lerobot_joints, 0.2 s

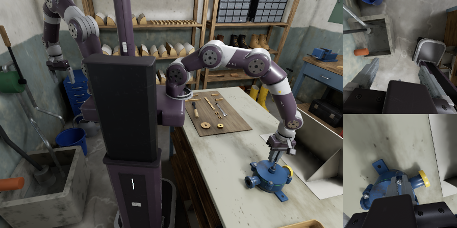R joints 108 54 26 64 -1 35 -113, -90 -643 82, -1 0 -100, 10 -100 0, 12. L joints 60 11 31 100 0 39 -60, 238 497 263, 0 0 -100, 0 -100 0, 94. Torso joints 800. Base. Camera -704 -206 716, 82 6 -56, 8 -100 2
{"right_j1.pos": 108.1, "right_j2.pos": 54.5, "right_j3.pos": 26.5, "right_j4.pos": 63.7, "right_j5.pos": -0.5, "right_j6.pos": 34.9, "right_j7.pos": -113.2, "right_grip.pos": 13, "left_j1.pos": 60.1, "left_j2.pos": 10.8, "left_j3.pos": 30.7, "left_j4.pos": 99.7, "left_j5.pos": 0.0, "left_j6.pos": 38.9, "left_j7.pos": -60.1, "left_grip.pos": 100, "t1.pos": 800.2, "forward.pos": 0.0, "left.pos": 0.0, "turn_left.pos": 0.0}

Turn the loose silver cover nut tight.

{"right_j1.pos": 108.3, "right_j2.pos": 54.6, "right_j3.pos": 26.5, "right_j4.pos": 63.5, "right_j5.pos": 0.1, "right_j6.pos": 35.0, "right_j7.pos": -83.9, "right_grip.pos": 0, "left_j1.pos": 60.1, "left_j2.pos": 10.8, "left_j3.pos": 30.7, "left_j4.pos": 99.7, "left_j5.pos": 0.0, "left_j6.pos": 38.9, "left_j7.pos": -60.1, "left_grip.pos": 100, "t1.pos": 800.2, "forward.pos": 0.1, "left.pos": 0.0, "turn_left.pos": 0.0}
